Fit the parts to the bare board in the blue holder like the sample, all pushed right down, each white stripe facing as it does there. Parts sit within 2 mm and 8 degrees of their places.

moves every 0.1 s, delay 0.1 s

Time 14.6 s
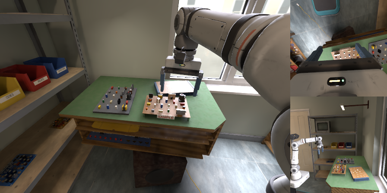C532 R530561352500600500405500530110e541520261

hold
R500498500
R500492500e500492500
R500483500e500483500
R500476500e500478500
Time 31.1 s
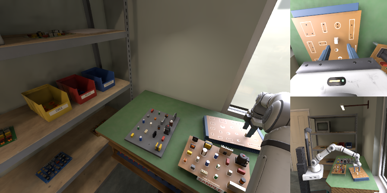C532 R645644374499600500467500406054e590554306

R440492492501502502500
R437495492501502502500
R437497492501502503500
R437498492501503504500
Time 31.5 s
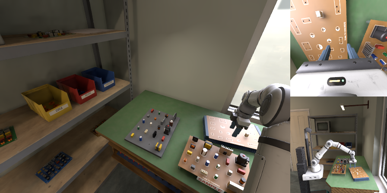C532 R620641372497600502464501407054e576541300

R437499492501503503500
R437499492501503503500
R437499492501503504500
R437500492501503504500
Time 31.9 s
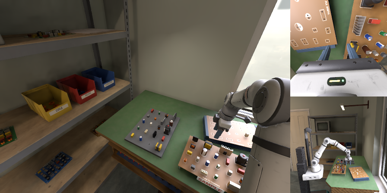C532 R593641369493600504459501409054e564534294

R437500492501503503500
R437500493501503503500
R437501493502502504500
R437501493502502504500
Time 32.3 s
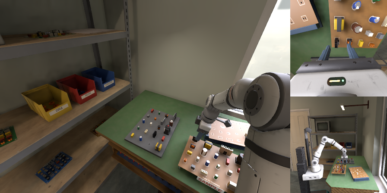C532 R566641366489599507456501410054e553529289

R437502492501503504500
R437502492501503504500
R438503493501502503500
R439504493501502503500
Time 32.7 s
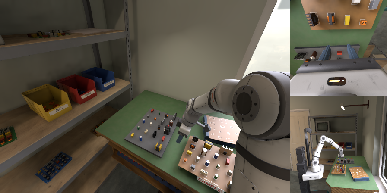C532 R543642363485599509452501412054e547527285

R443507493
R451508494500501502500
R465511496500501502500
R481514499
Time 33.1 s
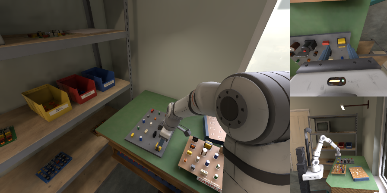C532 R521645361483598510451500413054e539527284

R493512500
R498506501
hold
hold
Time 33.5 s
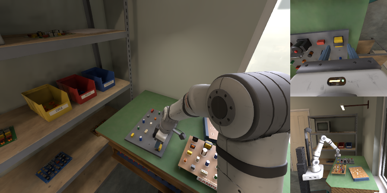C532 R518649361482598510450500413054e537528287

R500506500500500501500
R499512499
R499514499
R499513499
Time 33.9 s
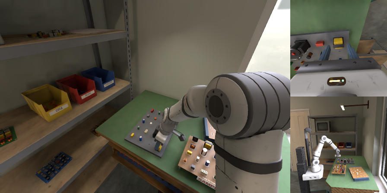C532 R517652361482598510450499413054e537529289

R500511500
R500509500
hold
R500501500
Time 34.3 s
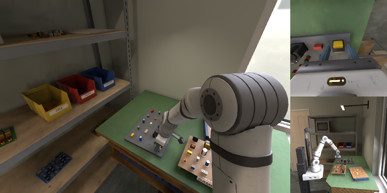C532 R517657360482598510450499413054e536530292

hold
hold
R500500500501500500460
R500500500501500500460
R500500500500500500460
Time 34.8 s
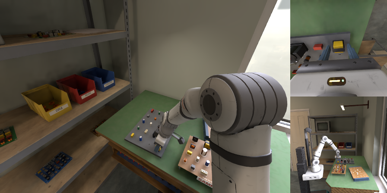C532 R517657361482598510450500413054e536530292

R500499500
hold
hold
R500500500500500500460
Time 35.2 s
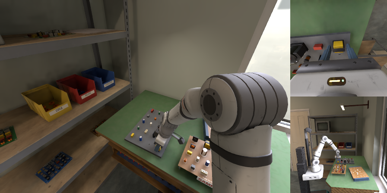C532 R517657361482598510450500413044e536530292

R500500500500500500462
hold
hold
R500495500
R500485500
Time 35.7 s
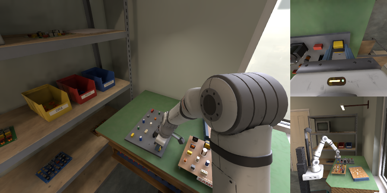C532 R517656360482598510450500413037e536530292

R509477504500502500500
R525476510500506500500
R542480518500511500500
R553486523500515500500
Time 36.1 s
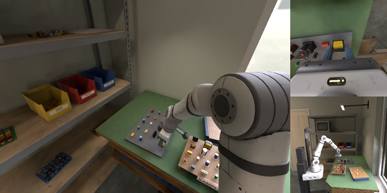C532 R524648363482598511445500416037e538528288

R558491525500518500500
R559494526500519500500
R559495526500521499500
R559495526500522499500
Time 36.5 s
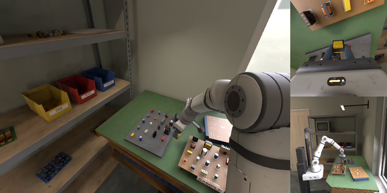C532 R551644375486598516423499436037e549530292

R560496526500522500500
R560496526500523500500
R560496526500524499500
R559496526500524499500
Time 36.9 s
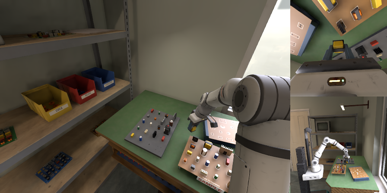C532 R577642385492598519406499465037e558535299

R560497525500523499500
R560497525500522500500
R559498525500522500500
R559499526500521499500
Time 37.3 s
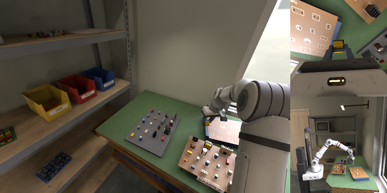C532 R599641394497598520400499493037e566541305

R559500526501520499500
R559502525501519499500
R554505522500516499500
R546508520500513500500
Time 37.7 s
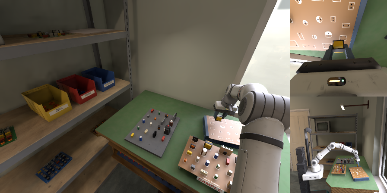C532 R627642405505598519403500524037e580557316

R533510514501509500500
R518513508
R507511503500501499500
R501506501
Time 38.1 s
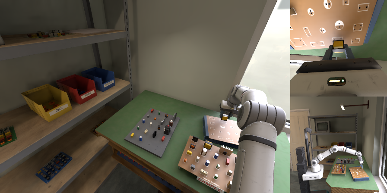C532 R636647409506598519405500532037e586567321

hold
hold
hold
R501503500
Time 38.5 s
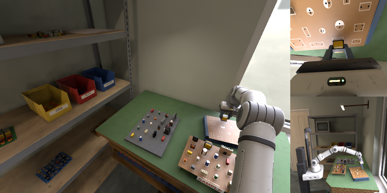C532 R636648409507598519405500532037e586567321

R501505501
R501507501501501500500
R500506500
R500505499500500500500
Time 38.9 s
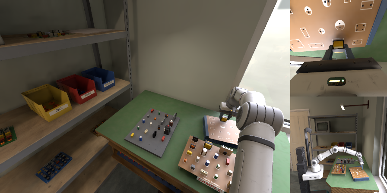C532 R637650410507598520406500533037e586568321

R500505500
R500504500
hold
hold
R500508501
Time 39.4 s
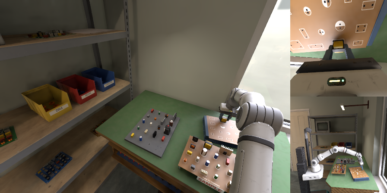C532 R637651410507598520406500533037e586568322

R500513501
R500518502
R500522502
hold
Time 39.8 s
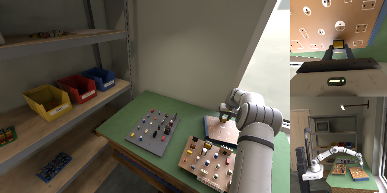C532 R637651411507598520406500533037e587569323

R500520502
R500512501
R500503501
R500500500
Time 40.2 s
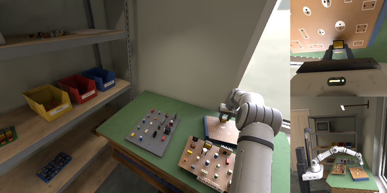C532 R637651410507598520406500533037e586568322

R500498500
hold
hold
R500498500500500500513
hold
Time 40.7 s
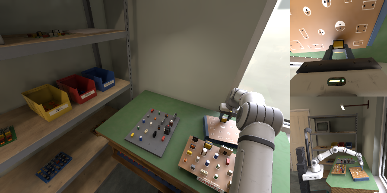C532 R637651410507598520406500533037e586568321

hold
R500500499499500501500
hold
hold
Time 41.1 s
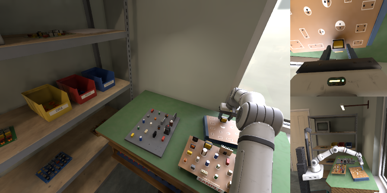C532 R637651410507598519406500533050e586568321

R499494500
R499484500
R492473501
R480467503500501500500
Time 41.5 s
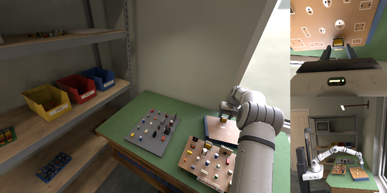C532 R636645410507598519406500533050e585566321

R463471507498502501500
R448481510497503501500
R438491511497503502500
R435496510497503502500
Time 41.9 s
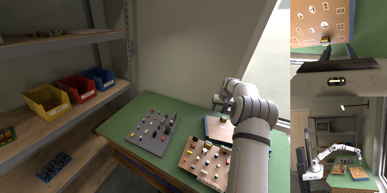C532 R616636414506599516407500536050e575560321

R436499511496504502500
R436502512496504502500
R435504512496504503500
R435503510496504503500
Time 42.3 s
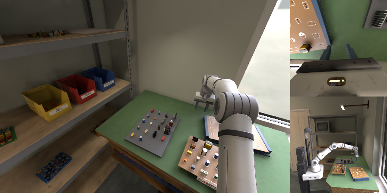C532 R592636418504599511409499541050e565559324

R436504510496504502500
R436505511496504502500
R436507511496504502500
R437509511496503502500
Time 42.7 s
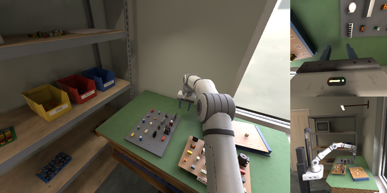C532 R565638423502600505411499547050e554562329

R442511510497502502500
R451515509498502501500
R466517506499502501500
R483519503499501501500
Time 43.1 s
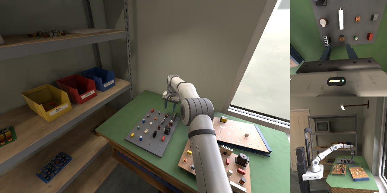C532 R542644428501600501413500550050e543571335

R495514501
hold
hold
hold
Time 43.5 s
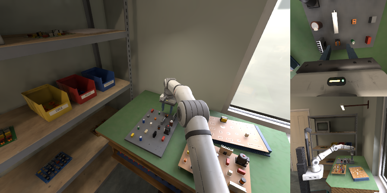C532 R540649428500600500414500550050e540574336

hold
R501512500500500500486
R502522499
R502523499
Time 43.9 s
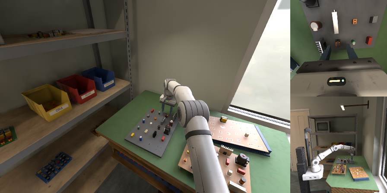C532 R540652428500600500414500550049e541575337

R501516499
R501512500500499500500
R500509500
R500505500
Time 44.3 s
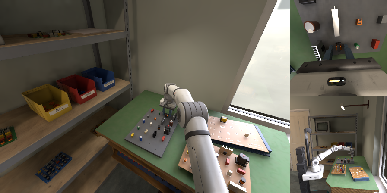C532 R541659428500600500413500549036e541577338

hold
hold
R500499500500500500464
hold
hold
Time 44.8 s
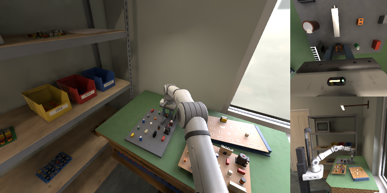C532 R540659428500600500413500549036e541577338

hold
hold
hold
R500498500
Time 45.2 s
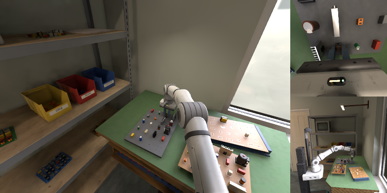C532 R540659428500600500413500549019e541577338

R500490500
R502478499500501500500
R509465497500504500500
R519459494500508500500
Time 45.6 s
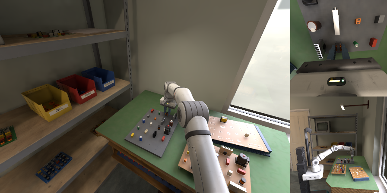C532 R541653428500600500414500550019e541576337

R537466489500516500500
R552477484500524500500
R560486481500530500500
R561491481499533500500
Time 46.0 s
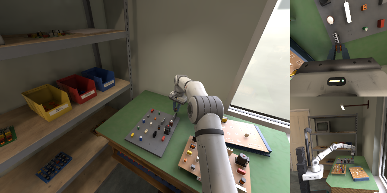C532 R561640422500600501435499576019e551564330

R561494481499536500500
R562496481500537500500
R562498480500537499500
R562500481500536499500
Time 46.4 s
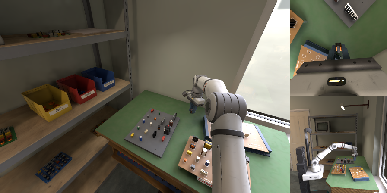C532 R587638413500600500482500598019e563560325

R561504482500534500500
R559509482500530500500
R549516484500523500500
R536522489500516500500
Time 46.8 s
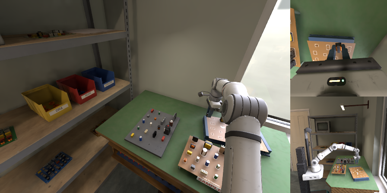C532 R611642406499600500525500597019e574562322

R520523494500508499500
R508520498500503499500
R501510500
R500503500
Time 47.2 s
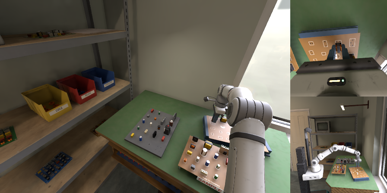C532 R616650404500600500533500594019e577564323

hold
hold
R500503500
R500506499499499500500
R500507499
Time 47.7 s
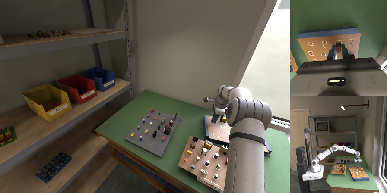C532 R616651404500600500532500595019e578565324

R500506500
R500505500
R500505500
R500504500
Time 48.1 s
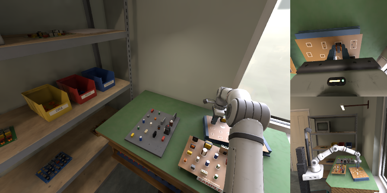C532 R616654404500600499532500595019e578566324

hold
hold
R499502500500500501540
R499502500500500501540
R500502499500500500540
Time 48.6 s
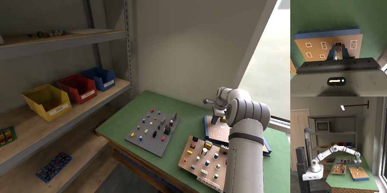C532 R616654404500600500532500595019e578566324

R500501500500500500540
R500499500500500500535
hold
hold
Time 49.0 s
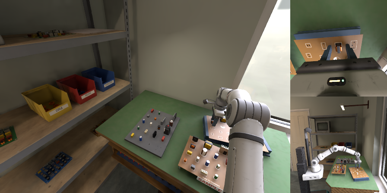C532 R616654404500600500532500595051e578566324

hold
hold
hold
R498495500
R496485500500501500500
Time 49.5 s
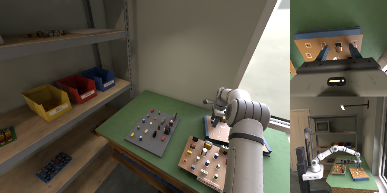C532 R616654404500600500532500595068e578566324

R484479503499502499500
R465479508498503497500
R448484513498504496500
R441486515498505495500
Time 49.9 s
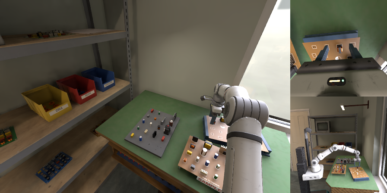C532 R609647406501600498535501594068e573563324

R439488515497506494500
R437490516497506493500
R437492516497506493500
R437494515498506494500
